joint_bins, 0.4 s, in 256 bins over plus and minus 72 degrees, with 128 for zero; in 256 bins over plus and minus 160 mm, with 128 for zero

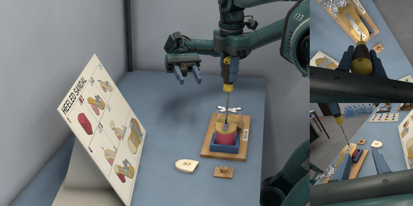R joints 60 6 -58 70 -60 72 -73, 431 151 170, -44 85 -27, 88 47 5, 46. L joints -3 132 19 133 130 -72 84, 298 267 236, 0 1 -100, -64 77 0, 33. Torso joints 379. Base. Camera 160 1526 683, 25 -89 -39, -96 -26 -2

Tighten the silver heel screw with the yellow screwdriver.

128 128 128 128 128 128 128 106 126 128 129 128 127 128 194 0 127 128 128 128
